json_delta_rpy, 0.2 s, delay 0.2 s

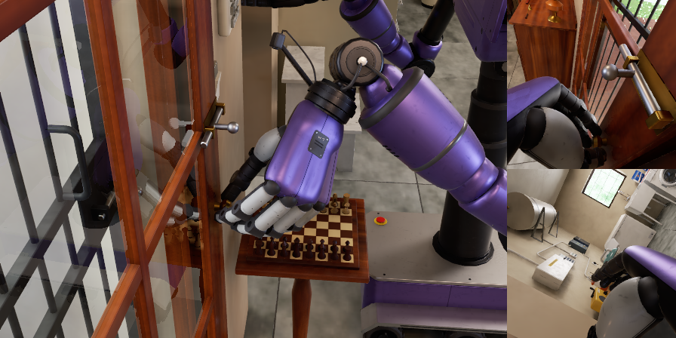R 719 -89 1162, 42 89 16, 91 -42 -3, 168, tips 26 -18 216, 37 182 218, 7 183 219, -22 184 213, -49 181 180. L 679 826 1025, 68 -13 -72, 8 -96 26, 18, tips 27 -58 217, 37 -108 220, 8 -97 217, -21 -99 213, -48 -102 191. Camera 531 1722 1701, 10 -83 -55, -99 -11 -1

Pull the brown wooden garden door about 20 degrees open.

{"left": {"position": {"x": -41.7, "y": 8.5, "z": 0.0}, "rotation": {"roll": 0.0, "pitch": 0.1, "yaw": -3.1}, "grip": 0.02}}
